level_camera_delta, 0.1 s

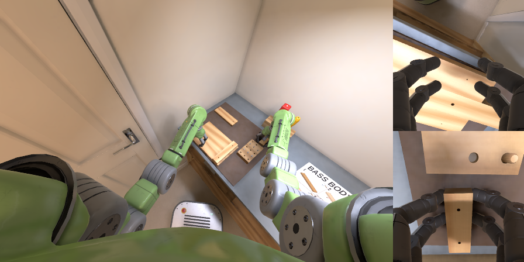R 447 776 424, 0 100 0, -66 0 75, 28, tips 18 -22 145, 18 22 146, -18 22 146, -18 -22 146. L 0 716 399, 0 100 -1, -89 0 45, 48, tips 19 32 147, 18 -31 147, -18 -32 147, -18 31 147. Base. Camera 802, 0 84 55, 100 0 0

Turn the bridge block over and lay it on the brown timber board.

R500487500500500500486t500530485i500457476m500456474r500543475 L500500500500500500501t500500500i500500500m500500500r500500500 B500500500
